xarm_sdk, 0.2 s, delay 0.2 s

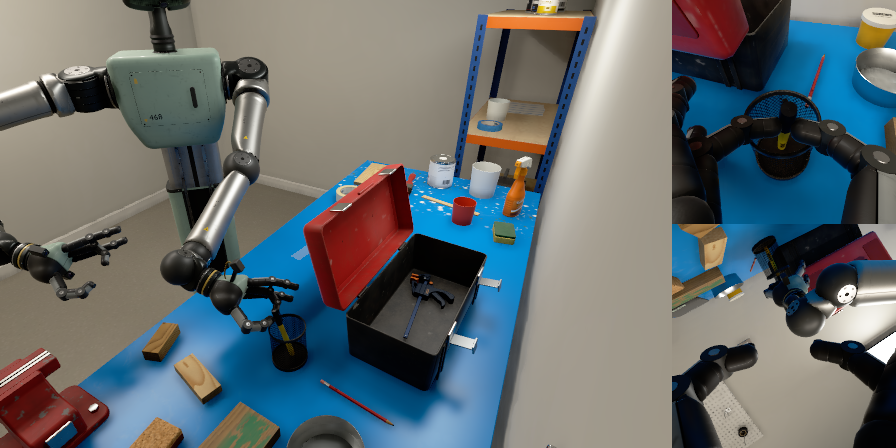R 592 -174 188, 38 90 -22, -80 44 41, 40, tips 0 -30 129, 23 101 131, 0 28 131, -23 103 129. L 763 182 124, 48 79 -39, 84 -54 -7, 6, tips 0 14 130, 23 -77 145, 0 -9 131, -23 -77 145. Camera 1376 138 714, -82 24 -51, 28 96 0
right.set_servo_cartesian([591.7, -173.7, 188.2, 118.4, 62.4, -177.0])
right.set_gripper_position(270)
right.move_thumb(0.0, -29.7, 128.9)
right.move_index(23.0, 100.6, 131.0)
right.move_middle(0.0, 28.0, 131.0)
right.move_ring(-23.0, 102.5, 129.1)
left.set_servo_cartesian([763.0, 181.9, 123.9, -169.4, -66.7, 47.3])
left.set_gripper_position(41)
left.move_thumb(0.0, 14.5, 129.5)
left.move_index(23.0, -77.0, 144.7)
left.move_middle(0.0, -9.4, 131.3)
left.move_ring(-23.0, -77.1, 144.9)

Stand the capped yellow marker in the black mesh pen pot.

right.set_gripper_position(272)
right.move_thumb(0.0, -30.0, 129.2)
right.move_index(23.0, 103.6, 128.1)
right.move_middle(0.0, 27.4, 130.9)
right.move_ring(-23.0, 102.4, 129.2)
left.set_servo_cartesian([762.4, 182.4, 121.6, -169.4, -66.7, 47.2])
left.set_gripper_position(0)
left.move_thumb(0.0, 9.5, 126.5)
left.move_index(23.0, -77.1, 144.6)
left.move_middle(0.0, -2.3, 127.2)
left.move_ring(-23.0, -77.2, 144.9)
